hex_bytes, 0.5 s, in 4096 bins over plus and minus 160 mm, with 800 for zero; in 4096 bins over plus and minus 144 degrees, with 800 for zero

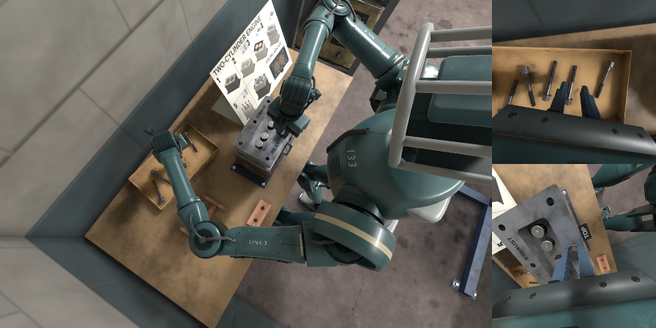R 111 669 329, -1 100 -1, 74 0 -67, 16. L -274 824 323, -17 96 24, 79 -1 61, 25. Base. Camera 898, -1 95 32, 100 1 0

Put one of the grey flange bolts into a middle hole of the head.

7F17FB836801802859FFE800800800800800800C4B800800800
